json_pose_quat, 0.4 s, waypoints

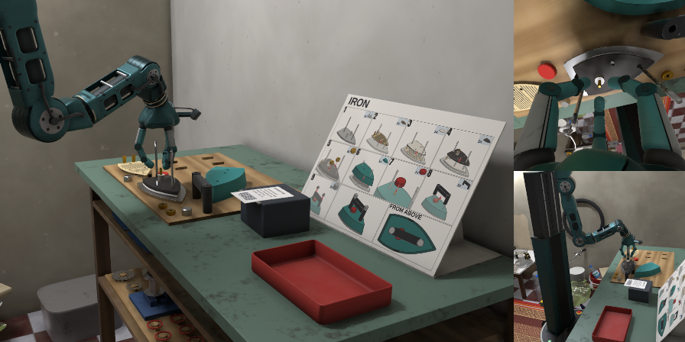R 380 219 82, 0 0 -100, -56 -83 0, 32, tips 0 -24 152, 21 12 152, -21 12 152. Base. Camera 238 -1181 440, 26 93 -26, 96 -27 1
{"arm": {"position": [0.380, 0.219, 0.082], "rotation": [0.001, -0.956, 0.294, -0.001], "gripper": 0.032, "thumb": [0.000, -0.024, 0.152], "index": [0.021, 0.012, 0.152], "middle": [-0.021, 0.012, 0.152]}, "base": [0.000, 0.000, 0.000]}

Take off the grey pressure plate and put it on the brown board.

{"arm": {"position": [0.379, 0.218, 0.049], "rotation": [0.000, -0.957, 0.290, -0.001]}}
